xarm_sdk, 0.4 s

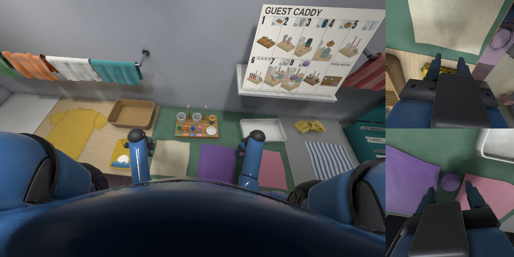R 399 -312 62, 1 0 -100, 42 -91 0, 72. L 328 284 126, 0 -1 -100, -100 0 0, 41. Base. Camera 95 5 901, 47 3 -88, 7 -100 0
right.set_servo_cartesian([398.8, -312.4, 61.9, 179.8, -0.4, 25.1])
right.set_gripper_position(655)
left.set_servo_cartesian([327.6, 284.3, 126.0, 179.8, -0.3, -90.0])
left.set_gripper_position(368)
base.move(0.0, 0.0, 0.0)

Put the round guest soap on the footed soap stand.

right.set_servo_cartesian([396.5, -315.5, 55.0, 179.7, -0.4, 25.1])
left.set_servo_cartesian([327.7, 284.3, 126.0, 179.8, -0.3, -90.0])
base.move(-0.1, -0.1, 0.0)
